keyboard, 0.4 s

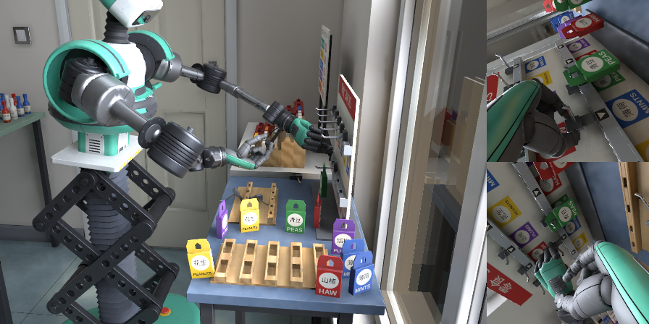R 69 386 1271, 71 -56 42, 62 79 1, 8, tips 15 30 125, 15 63 125, 6 44 74, -10 40 66, -22 39 60. L 264 424 1316, 93 35 -11, 13 -3 99, 7, tips 15 -31 124, 15 -61 126, 7 -45 62, -11 -43 56, -22 -42 51. Base. Camera 583, 0 33 94, 100 0 0

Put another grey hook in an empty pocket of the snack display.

L> d2 r1 s1 k1 x7
